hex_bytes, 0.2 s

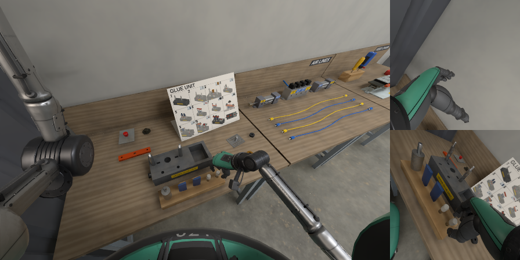R 101 584 282, 0 100 0, -78 0 63, 20, tips 15 23 125, 15 71 125, 6 43 74, -10 41 66, -22 39 60. L -290 -24 458, 33 18 93, 94 -4 -33, 96, tips 15 12 123, 21 -106 124, 4 -106 125, -13 -107 122, -28 -104 102. Base. Head -2 47. Camera 657, 0 74 68, 100 0 0

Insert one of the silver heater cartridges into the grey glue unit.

800800800800800800E267FF8398008027D2802800800800800800800800800800800800800800800800000800800800800800800800800800800800800800800800800800800800800
